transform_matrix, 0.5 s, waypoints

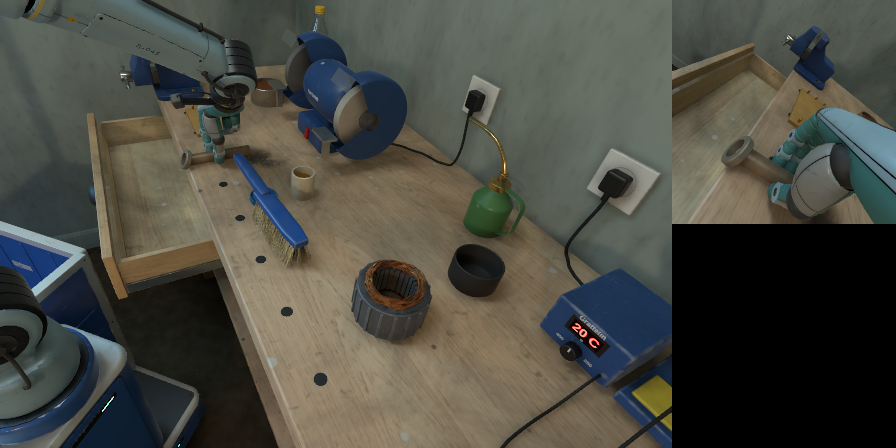R 358 486 898, 0 0 -100, -71 71 0, 17, tips 17 37 148, 28 71 149, 7 72 149, -12 51 66, -26 50 60. Camera 815 -197 1378, -18 75 -64, 95 30 9
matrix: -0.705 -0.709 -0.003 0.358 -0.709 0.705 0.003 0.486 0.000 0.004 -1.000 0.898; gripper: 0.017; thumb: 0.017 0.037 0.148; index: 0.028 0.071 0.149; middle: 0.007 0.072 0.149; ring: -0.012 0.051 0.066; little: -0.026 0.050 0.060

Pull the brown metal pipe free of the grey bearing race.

matrix: -0.705 -0.710 -0.002 0.357 -0.710 0.705 0.004 0.485 -0.002 0.004 -1.000 0.901; gripper: 0.002; thumb: 0.021 0.075 0.131; index: 0.024 0.050 0.140; middle: 0.006 0.055 0.141; little: -0.025 0.050 0.061
